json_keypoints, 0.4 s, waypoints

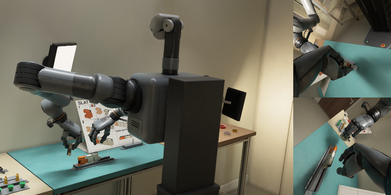R 489 85 955, 31 5 -95, -3 100 5, 21, tips 17 29 124, 25 67 125, 6 65 125, -13 40 66. L 443 248 966, 30 0 -95, 32 94 10, 13, tips 17 -31 123, 25 -60 125, 6 -61 125, -13 -42 57. Camera -1004 783 1504, 82 -53 -19, -53 -84 6
{"right": {"points": [452.3, 78.7, 1069.3, 490.0, 65.0, 954.4, 488.8, 105.6, 956.4], "thumb": [16.6, 28.7, 123.9], "index": [25.3, 66.9, 125.0], "middle": [5.6, 64.8, 125.1], "ring": [-13.1, 40.4, 66.3]}, "left": {"points": [406.8, 248.0, 1080.7, 448.3, 263.1, 967.9, 437.8, 232.5, 964.7], "thumb": [16.7, -31.4, 123.5], "index": [24.7, -59.9, 124.8], "middle": [5.6, -61.2, 124.6], "ring": [-13.5, -42.0, 57.3]}}

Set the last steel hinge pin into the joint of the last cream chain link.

{"right": {"points": [504.4, -41.4, 1069.4, 542.9, -46.3, 954.1, 545.9, -6.9, 960.4], "thumb": [16.5, 28.8, 123.9], "index": [25.3, 66.2, 124.9], "ring": [-13.2, 40.4, 66.4]}, "left": {"points": [429.7, 148.6, 1096.6, 473.9, 146.7, 984.6, 459.7, 132.9, 981.0], "thumb": [17.8, -41.7, 120.9], "index": [23.7, -54.1, 123.1], "middle": [5.6, -56.5, 122.7], "ring": [-13.3, -41.7, 57.5]}}
